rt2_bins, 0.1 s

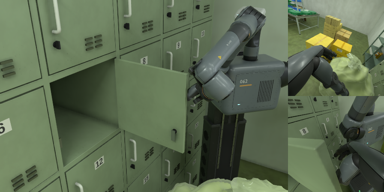R 270 -393 1297, -50 -53 -68, -74 68 1, 63, tips 16 6 124, 27 86 125, 6 87 125, -13 40 67. L 458 57 1385, -17 -73 -67, -99 10 14, 96, tips 17 13 122, 29 -106 123, 6 -107 125, -18 -107 121. Camera 1160 -726 1731, -89 18 -41, 21 98 -2

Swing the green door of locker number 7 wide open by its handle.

0 123 131 128 128 128 131 91 128 129 127 128 128 128 128 128 128 128 128 128 128 128 128 128 128 128 0 128 128 128 128 128 128 128 128 128 128 128 128
